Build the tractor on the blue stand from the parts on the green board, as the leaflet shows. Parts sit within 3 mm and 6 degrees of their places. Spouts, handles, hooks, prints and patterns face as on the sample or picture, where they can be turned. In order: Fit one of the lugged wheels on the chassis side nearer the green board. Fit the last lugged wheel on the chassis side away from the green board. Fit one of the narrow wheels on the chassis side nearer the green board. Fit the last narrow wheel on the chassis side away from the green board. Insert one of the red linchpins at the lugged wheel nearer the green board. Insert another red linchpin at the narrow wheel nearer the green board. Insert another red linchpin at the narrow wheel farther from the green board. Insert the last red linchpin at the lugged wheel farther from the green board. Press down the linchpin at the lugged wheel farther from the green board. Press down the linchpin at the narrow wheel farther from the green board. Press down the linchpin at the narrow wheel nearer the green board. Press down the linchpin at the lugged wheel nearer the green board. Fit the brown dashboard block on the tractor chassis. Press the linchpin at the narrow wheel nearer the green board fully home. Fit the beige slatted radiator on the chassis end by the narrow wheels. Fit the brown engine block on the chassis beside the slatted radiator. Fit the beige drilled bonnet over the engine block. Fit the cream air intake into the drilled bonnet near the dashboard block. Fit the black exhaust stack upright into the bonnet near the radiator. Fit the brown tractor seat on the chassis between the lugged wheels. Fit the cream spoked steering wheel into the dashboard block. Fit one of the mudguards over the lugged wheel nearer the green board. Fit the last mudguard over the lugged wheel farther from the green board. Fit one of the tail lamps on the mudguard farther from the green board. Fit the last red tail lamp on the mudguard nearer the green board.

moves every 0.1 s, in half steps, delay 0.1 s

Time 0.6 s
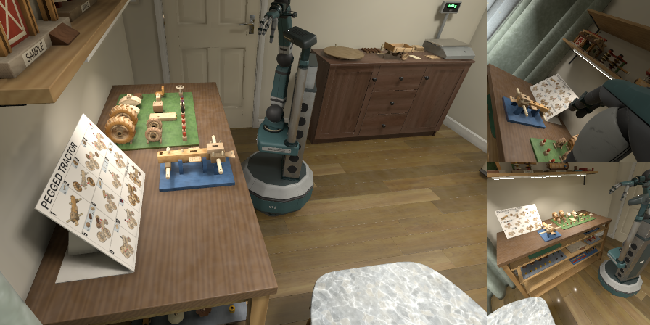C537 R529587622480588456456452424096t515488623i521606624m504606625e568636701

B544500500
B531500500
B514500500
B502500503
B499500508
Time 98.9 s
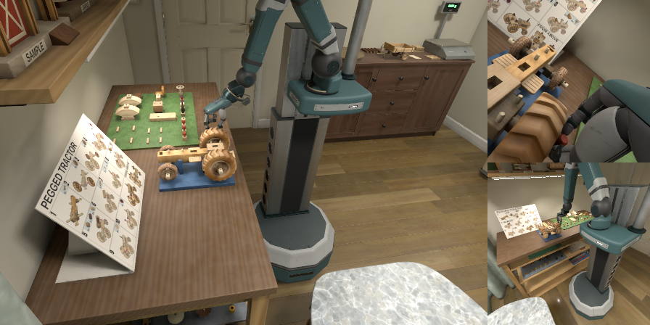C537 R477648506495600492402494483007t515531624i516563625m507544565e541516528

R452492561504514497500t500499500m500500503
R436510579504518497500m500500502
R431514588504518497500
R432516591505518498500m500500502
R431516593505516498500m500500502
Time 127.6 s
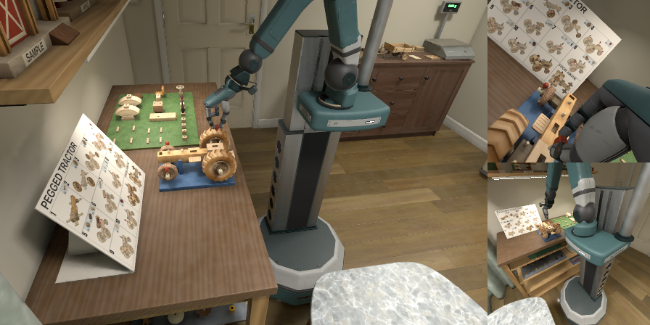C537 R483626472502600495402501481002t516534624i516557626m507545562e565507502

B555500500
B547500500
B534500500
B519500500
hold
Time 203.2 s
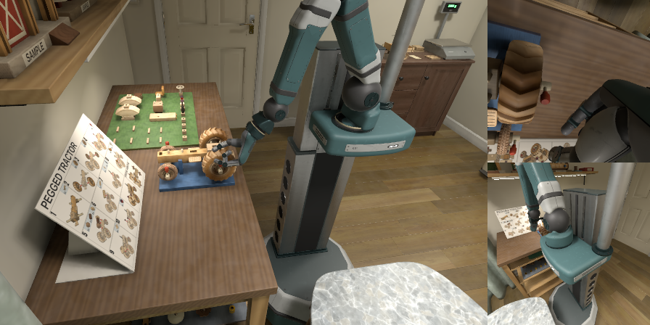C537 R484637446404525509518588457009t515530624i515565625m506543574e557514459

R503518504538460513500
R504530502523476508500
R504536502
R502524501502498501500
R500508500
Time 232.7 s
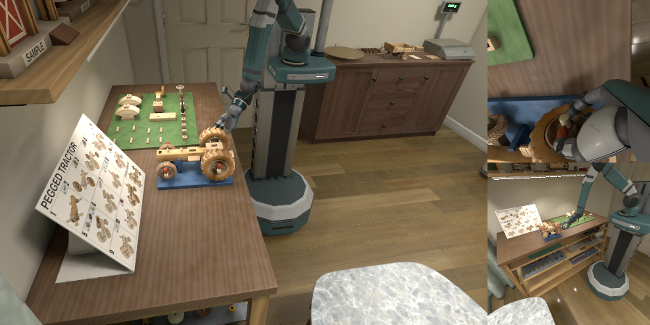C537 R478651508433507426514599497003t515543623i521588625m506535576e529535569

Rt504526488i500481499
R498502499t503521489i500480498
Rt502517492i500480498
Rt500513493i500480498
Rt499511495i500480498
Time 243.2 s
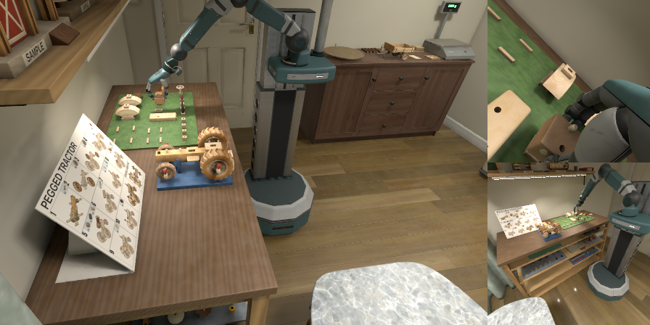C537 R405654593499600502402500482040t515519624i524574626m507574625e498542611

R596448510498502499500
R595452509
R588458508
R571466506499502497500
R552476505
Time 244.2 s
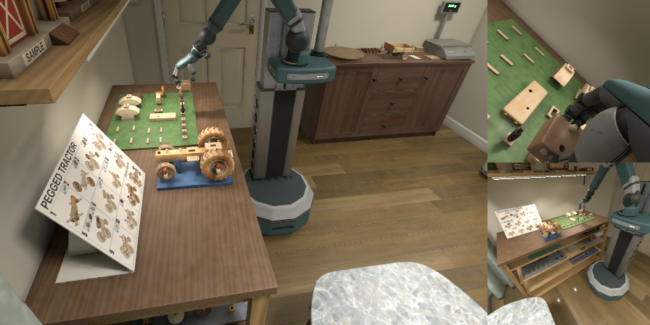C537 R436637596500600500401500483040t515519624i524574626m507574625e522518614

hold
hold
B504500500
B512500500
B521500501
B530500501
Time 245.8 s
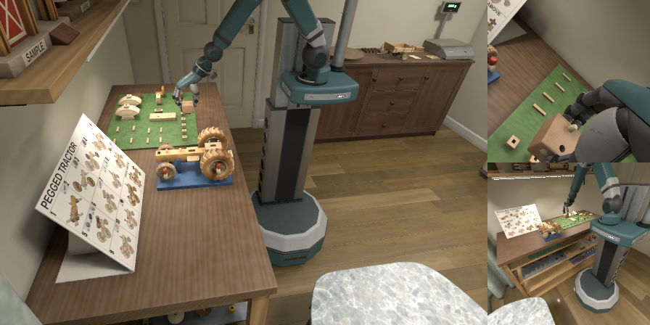C537 R448637533500600500402500482040t515519624i524574626m507574625e532519556

B571500503
B568500502
B565500502
B560500502
B555500502
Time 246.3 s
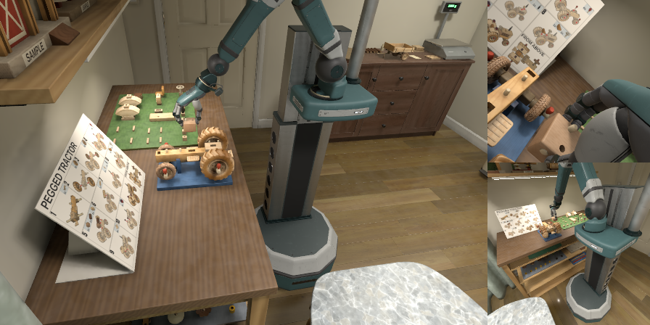C537 R455637497500600500402500482040t515519624i524574626m507574625e539519520

B549500501
B542500501
B534500501
B526500501
B518500501
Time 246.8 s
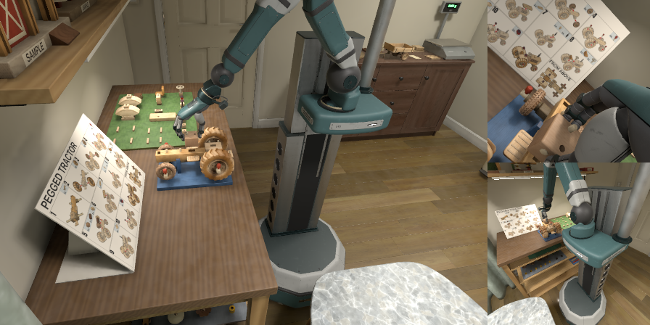C537 R460637474500600500402500481040t515519624i524574626m507574625e544519496

B509500500
hold
hold
hold
hold
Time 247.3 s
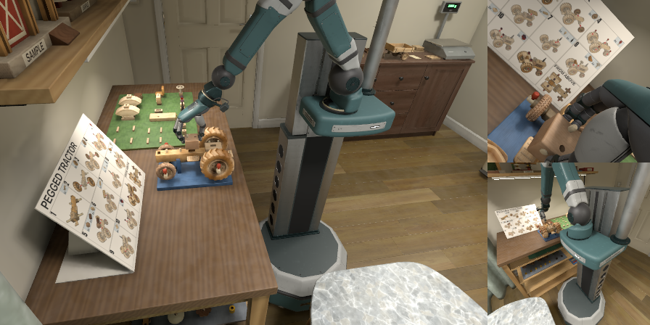C537 R460637471500600500402500481040t515519624i524574626m507574625e545519491

hold
hold
R493504521503500499500
R489508537504502500500
R492516532504502500500
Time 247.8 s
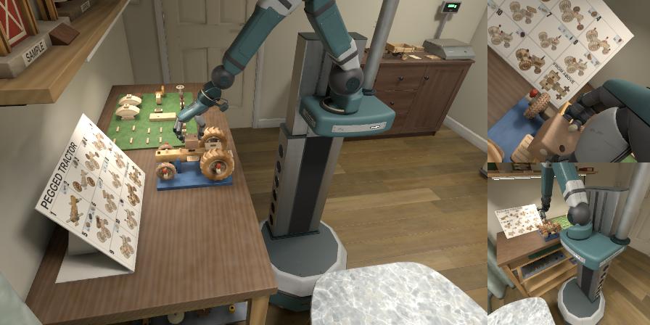C537 R460638473500600501402500481040t515519624i524574626m507574625e545519491

R497520514
R498516504
hold
hold
hold
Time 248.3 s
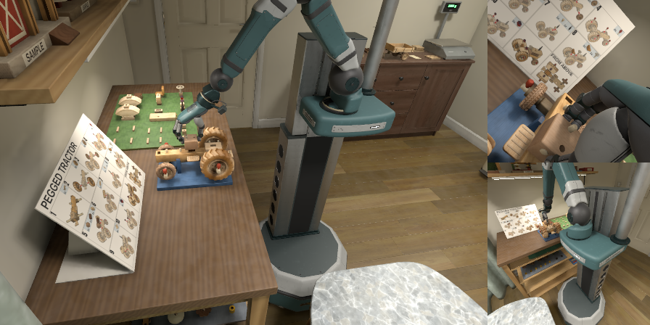C537 R459641476500600503402501482040t515519624i524574626m507574625e542521492

R500506500
R500514500
R500516500
R501514498
hold
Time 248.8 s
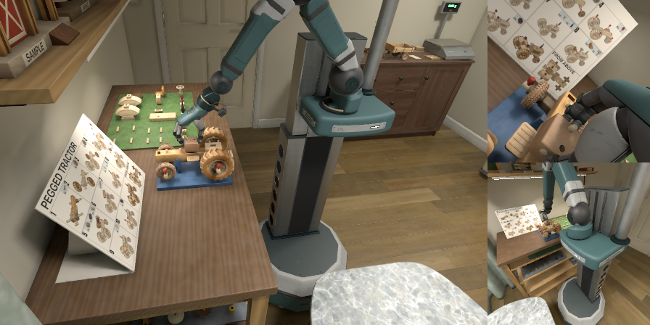C537 R459644476500600503402501482040t515519624i524574626m507574625e541522492

R502504501
hold
hold
R500508500t503528493
R500512500
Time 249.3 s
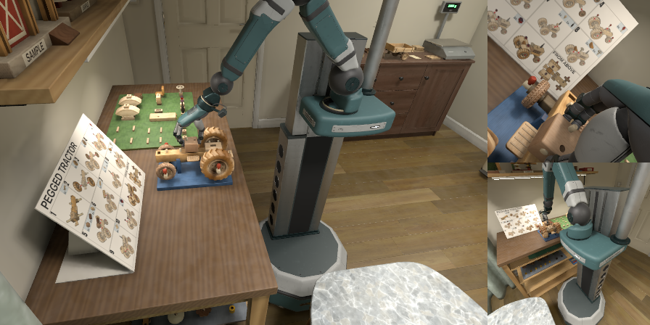C537 R459644476500600503402500482040t515519624i524574626m507574625e540522492

R500514500
R500514500
R500516500
R500516500
R500516500
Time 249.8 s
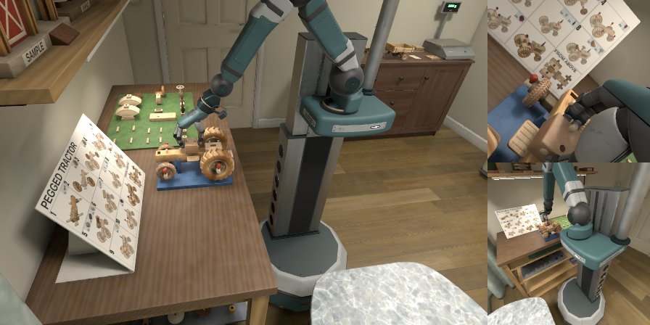C537 R459646476500600503402500482040t516519624i524574625m507574625e539523492

hold
R502512501
hold
R503506499501498498500
R501500498
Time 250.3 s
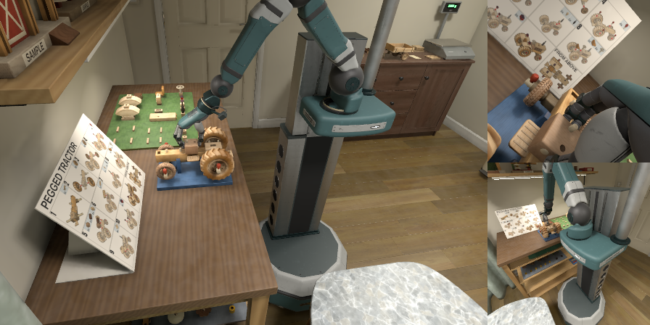C537 R459646477500600503402500482040t516519624i524574625m507574625e539523492

R501500498
R500500500500500500500
hold
R500500500
hold
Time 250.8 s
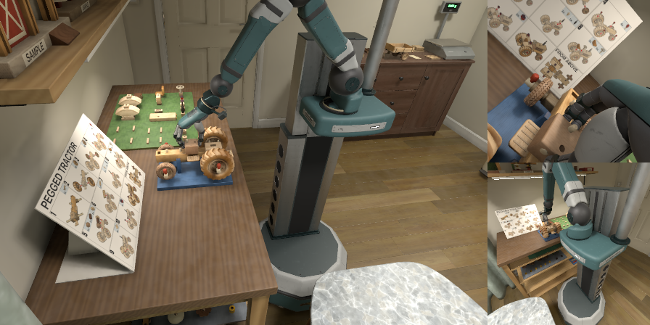C537 R459646477500600503402501481040t516519624i524574625m507574625e539523492

hold
Rt502527493m499487497
Rt501513498i500493499m500494499
Rt500499500i500501500m501500500
Rt500498500i500502500m500502500
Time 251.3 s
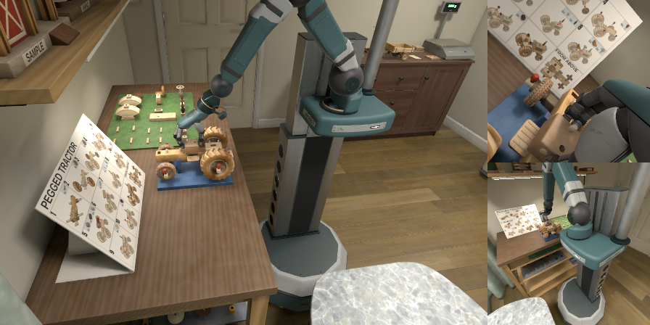C537 R459646476500600503402501481041t516518625i524574626m506574625e539523492

Rt500496500i500504500m500504500
Rt500492500i500509500m500510500
Ri500507500m500508500
Rt500496500m500505500
hold
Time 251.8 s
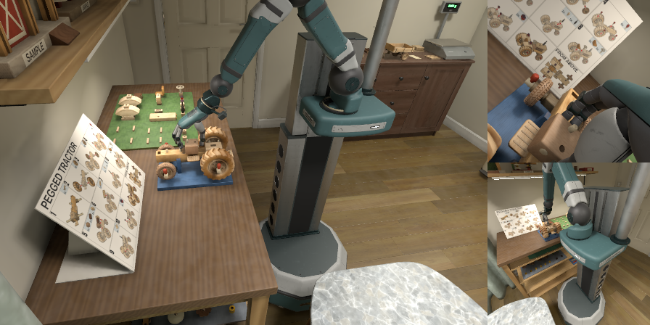C537 R459646476500600503402501481058t516510625i524583626m507584625e539523492

R500484500
R500460500
R502440496502496501500
R501430489504490502500
R500440470513474505500
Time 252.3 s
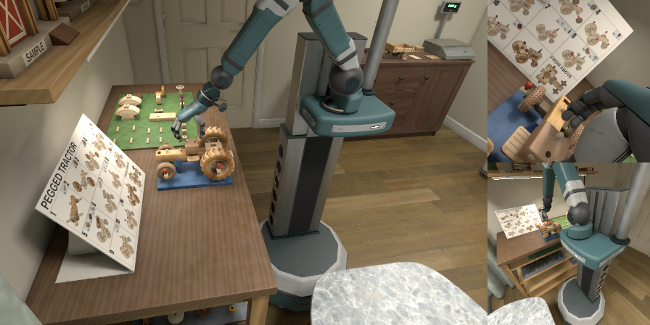C537 R459637476500600504402500479059t516510625i524583626m507584625e543520492

R500464448526454507500
R501486433533440510500
R501496428534438513500
R501498428534436513500
R504498428534438513500
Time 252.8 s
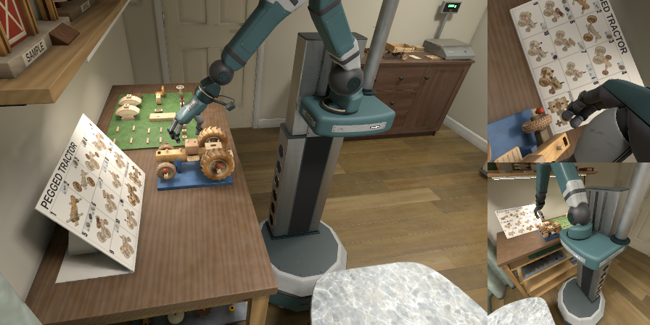C537 R458630463484595525421503438059t516510625i524583626m507584625e548517488

R504500428535438516500
R504500428534438518500
R504500428534438520500
R505498430534438520500
R507500431534438522500
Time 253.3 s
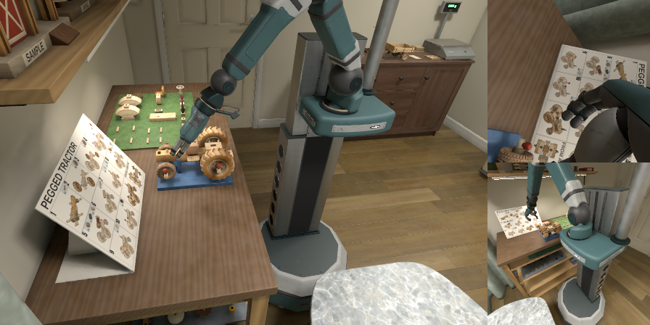C537 R458629445452580535465519408059t516510625i524583626m507584625e548519481

R505500430534440522500
R502500431534440525500
R502500431534440525500
R504502432533440527500
R504500432535442528500
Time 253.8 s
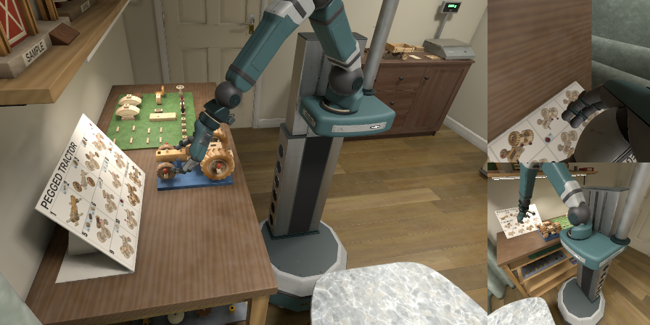C537 R457628427420557522509546412059t516510625i524583626m507584625e548521474

R501500433534442529500
R501502433534442529500
R500502432535442532500
R500500432534444534500
R500500432534444534500
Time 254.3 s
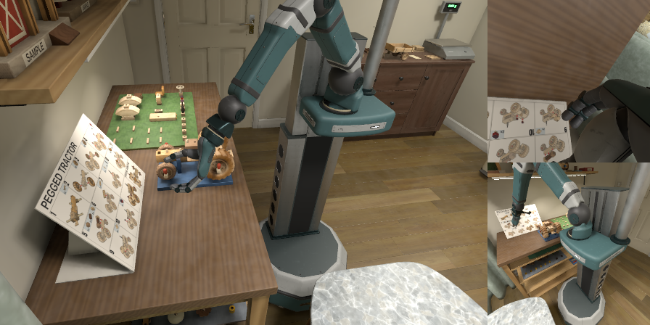C537 R456628408405530488531576443059t516510625i524583626m507584625e547525466

R498500431536446535500
R498498431535446536500
R497498433533448536500
R497500442529456531500
R496498455521468525500
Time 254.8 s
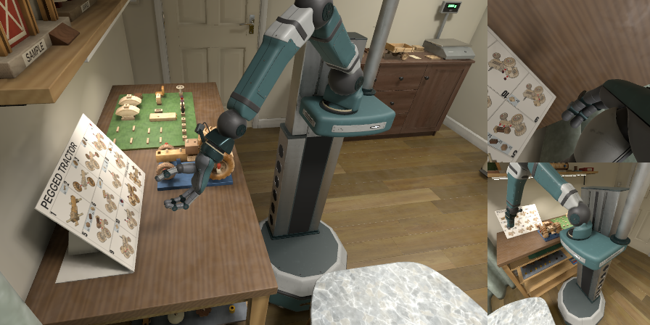C537 R456627389414511450521597484059t516510625i524583626m507584625e545531459

R499498472512480515500
hold
R501500498502498501500
hold
hold
B497500500
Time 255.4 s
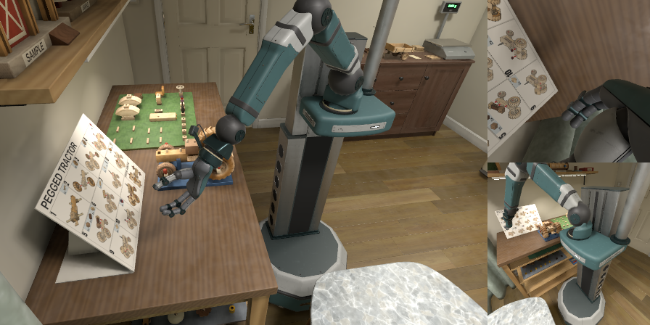C537 R456626384420508441513599495059t516510625i524583626m507584625e544533457

B491500500
B482500500
B472500499
B463500499
B455500499
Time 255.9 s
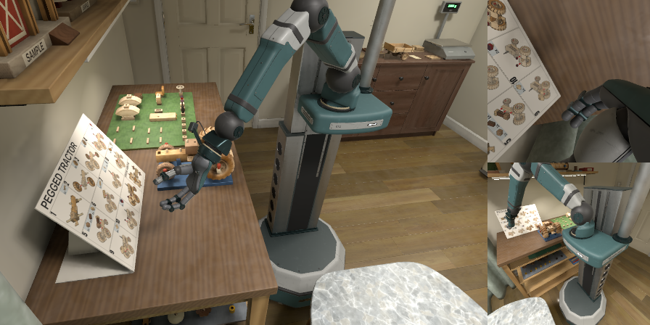C537 R454627390420508441513599495059t516510625i524583626m507584625e543533463

B448500499
B442500499
B437500498
B433500498
B430500498
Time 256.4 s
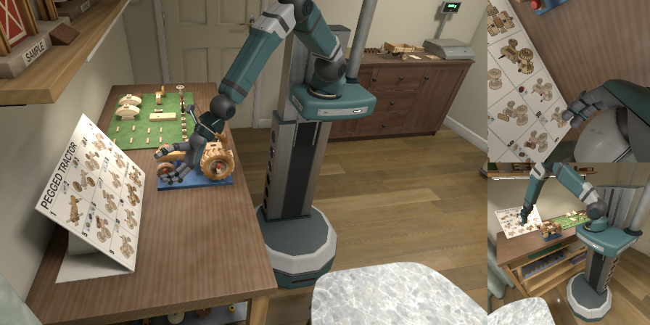C537 R448626418420508441513599495059t516510625i524583626m507584625e537533491

B428500498
B428500498
B430500498
B432500499
B435500499
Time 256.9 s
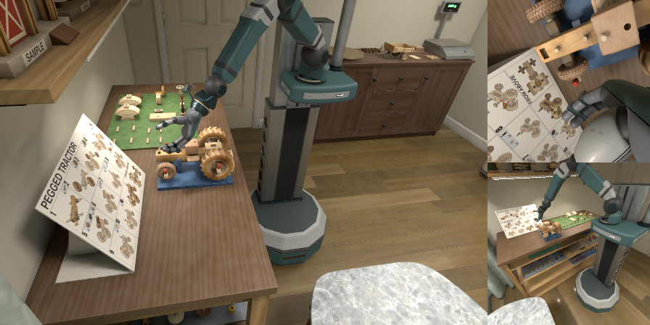C537 R440626456419508441513599494059t516510625i524583626m507584625e529533528

B439500499
B445500499
B452500499
B460500499
B468500499
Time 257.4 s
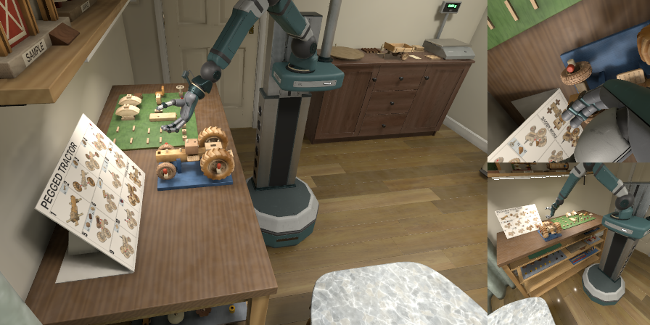C537 R434626487419507442513599494059t516510625i524583626m507584625e523533558

B477500499
B486500499
hold
hold
hold
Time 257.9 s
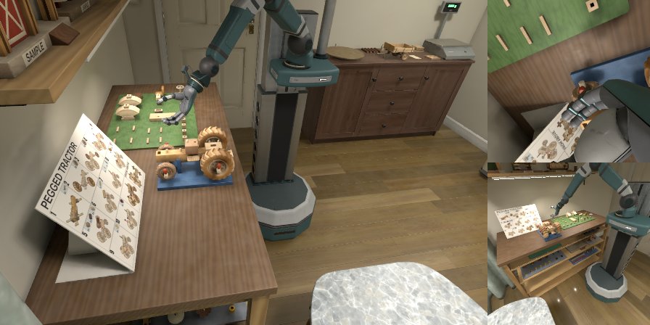C537 R432626498419508442513599494059t516510625i524583626m507584625e521533569

hold
hold
Rt500511500i497506500m497490500
Rt500515500m497489502
Rm498481495
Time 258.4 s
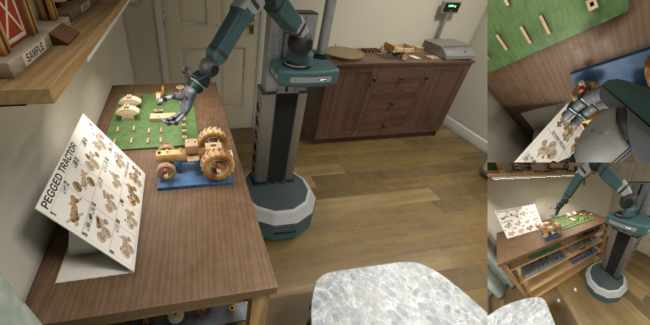C537 R432626498419508442513599494057t516511625i523585626m506582626e521533569

Rm500481494
Rm501482493
Rm501483491
Rm501484490
Rm500485489
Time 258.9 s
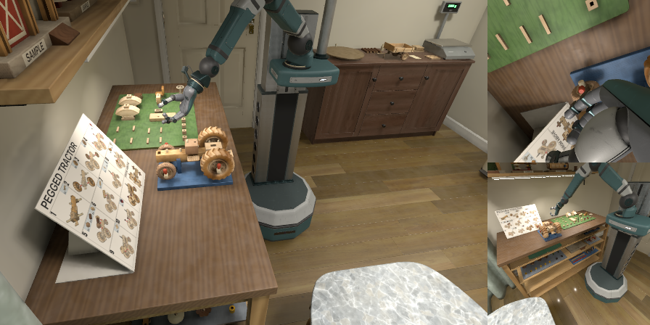C537 R432626498419508442513599494032t516524625i521589626m505554618e521533569

Rm501487488
Rm501488487
Rm500490487
Rm500494489
R500504500m500498492
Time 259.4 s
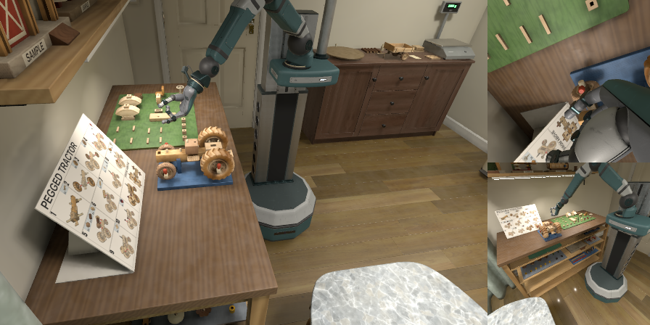C537 R432626498419508442513599494021t516525625i521589626m506532598e521533569

R502522501m500500493
R502544501m500501494
R501560503m500501494
R501568503m500501494
R501570503m500502494
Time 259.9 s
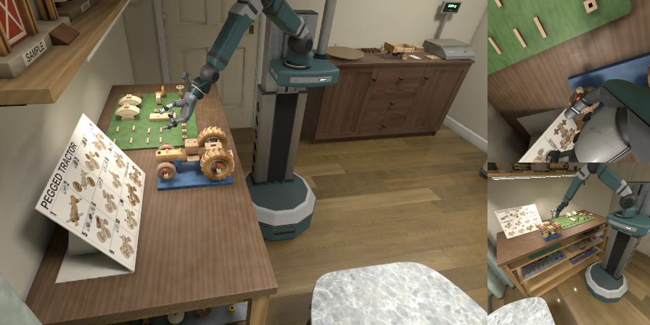C537 R432634498419508442513599494020t516524625i521589626m506531586e519538567

R501570503m500502494
R503570504m500502495
R503566504m500502496
R502554501
R502540501
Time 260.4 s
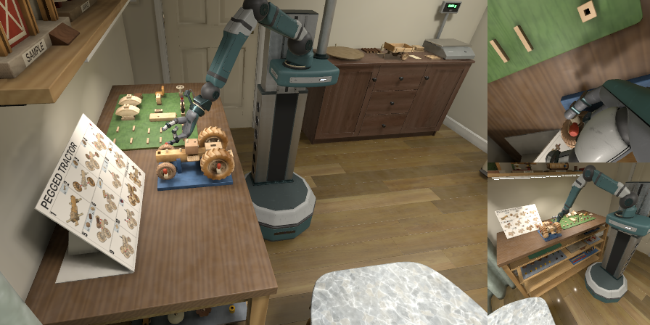C537 R432653499419507442513599494022t516524625i521589626m506534577e513549562

R500520500
R500506500
hold
hold
R502498488502498496500
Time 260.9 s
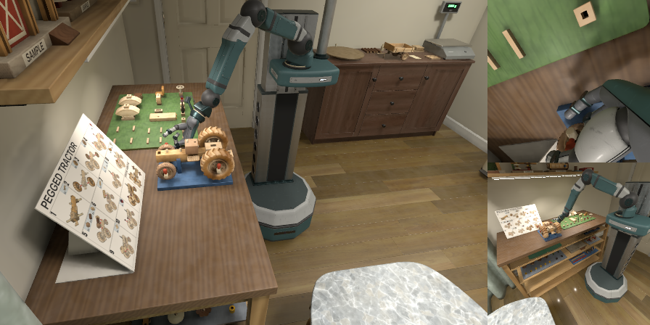C537 R432658499419507442513599494022t516524625i521589626m506534576e512553561

R504498475503498495500
R504498471502496496500
R504498475
R503498486500498500500
hold
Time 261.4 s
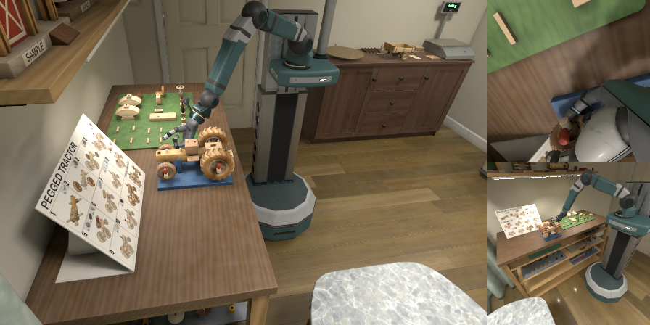C537 R433658493420510441516599496022t516524625i521589626m506534576e512554559

hold
hold
R501500503
hold
R499498502
R499498502
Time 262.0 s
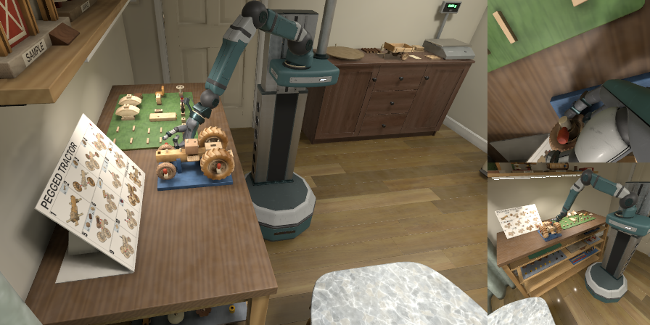C537 R433658493420510440515599496022t516524625i521589626m506534576e513554559

hold
hold
Rt499508500i500494500
Rt501522497
Rt501521497i500494500
Ri500491499
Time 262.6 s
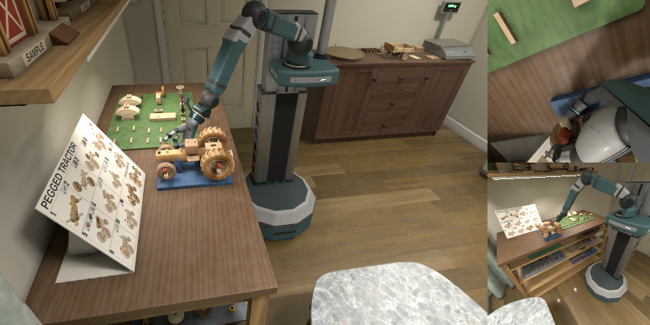C537 R433658493420510441515599496008t516537624i521586626m506534576e513554559

Rt501510498i500489499
Rt502515495i500486499
Rt503520492i500484498
Rt503520492i500482498
Rt502520491i499481498
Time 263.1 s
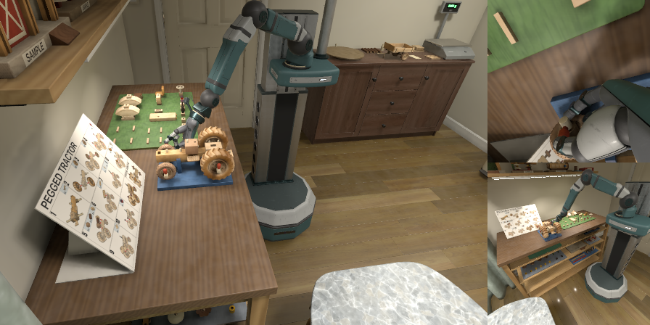C537 R433657493420510440515599496002t516543623i522585625m506535576e513553559

hold
Ri498482499
Ri497482499
Rt500501499i498491500
Rt501481502i499494500
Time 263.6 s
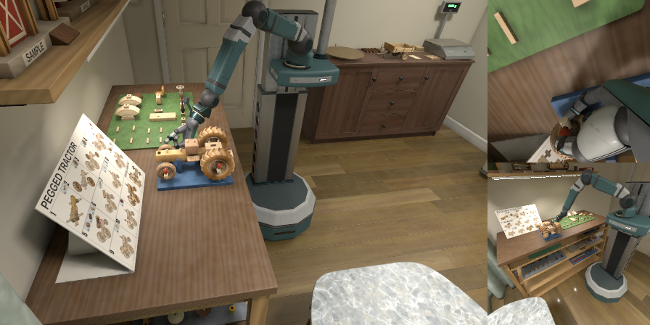C537 R433657493420510441515599496002t515544623i521586625m506535576e513553559

Rt505482501i501497500
Rt507481500i502502500
Rt499484500i503506499
Rt496493501i503509499
Rt495499501i502509499
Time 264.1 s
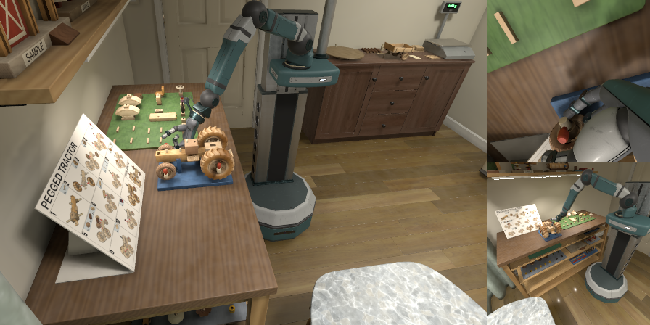C537 R433657493420510440515599496024t520522624i522587625m506535576e513554559

Rt497504500i499502500
Rt499505500i498497501
Rt500504499i497495501
hold
Rt500502499
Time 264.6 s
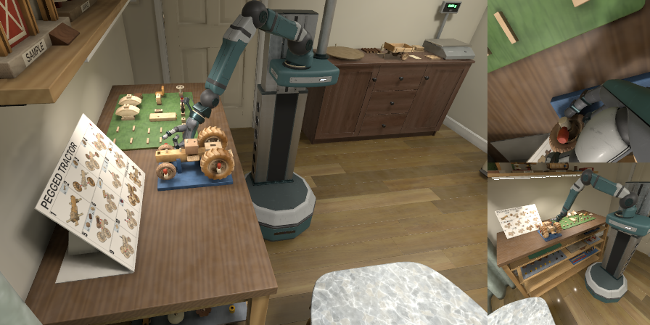C537 R433657493420510440515599496024t515524625i521590625m506535576e513553559

Rt500501500
R499500502
R497502514500502500500
R494500529500504500500
R495480531500504500500
R495460527497508496500
R491442529489520487500
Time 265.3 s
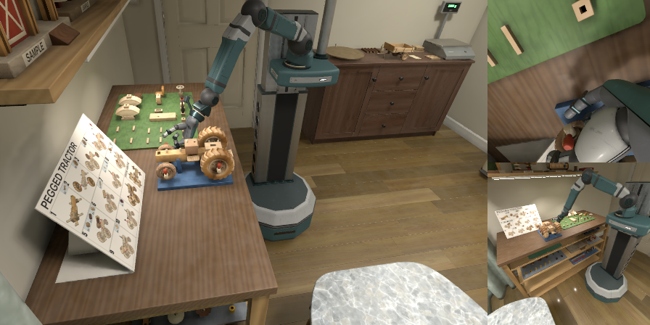C537 R432656498419510442515599496022t515525624i521590625m506535576e512551561

R487440538478534477500
R482456547470544471500
R480480551467550469500
R479494552467552469500
R478498551467554469500
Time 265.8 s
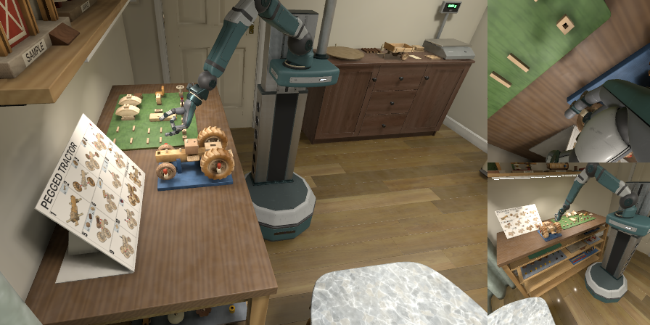C537 R429645508409517463528593474022t515525624i521590625m506535576e515541568

R478496551466554471500
R478496551466554471500
R477496553466554471500
R478496551467554473500
R475494552467556473500
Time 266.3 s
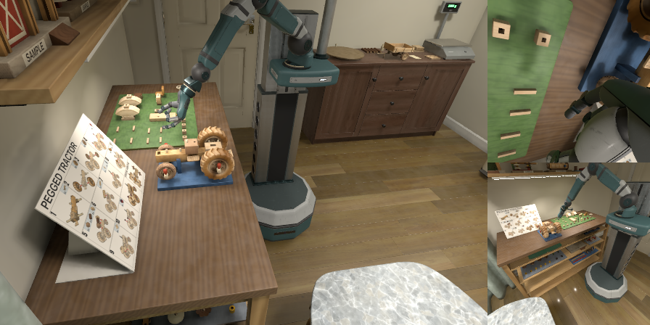C537 R423645524408540504526567430022t515525624i521590625m506535576e513539573

R475494552466556475500
R475494552466556475500
R475496552465556477500
R473496551466558478500
R474496554466558478500
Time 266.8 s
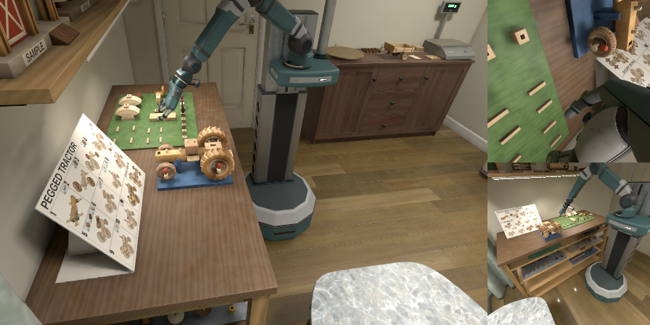C537 R417645538429564530495538408022t515525624i521590625m506535576e510538579

R473496556466558480500
R473496556465558481500
R475498557466558482500
R475498557466558482500
R475496557465558484500
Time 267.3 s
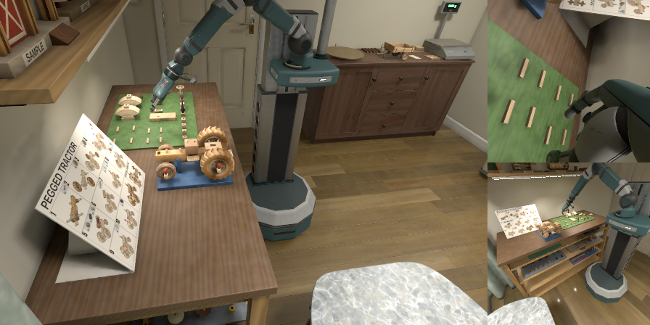C537 R412645553462585535451514414022t515525624i521590625m506535576e506538586

R475496557465560484500
R476498559464560486500
R476500559466558487500
R476498559468558488500
R479500557470554489500
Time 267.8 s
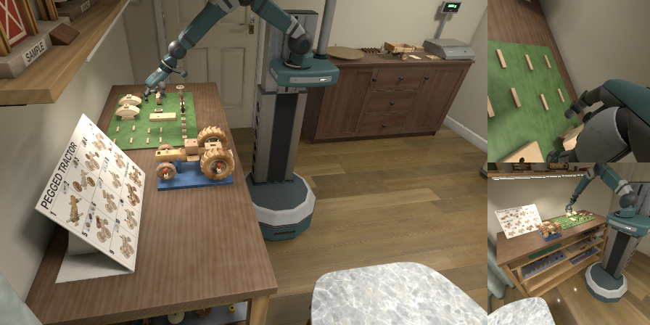C537 R406645567490598519414501449022t515525624i521590625m506535576e503540593

R483500545474544493500
R490500533482532495500
R495498518490518497500
hold
R499500502
